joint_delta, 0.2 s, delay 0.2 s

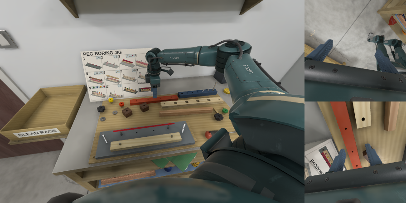R joints 96 54 -107 78 -84 79 -40, 524 -369 92, -1 0 -100, -89 45 1, 51. L joints 47 114 -33 108 111 -101 4, 271 514 289, 0 0 -100, 0 -100 0, 110. Torso joints 429. Base. Head -36 42. Camera 97 -49 503, 60 -44 -67, -59 -81 0

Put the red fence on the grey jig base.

R494486504454503502468500 B500500500
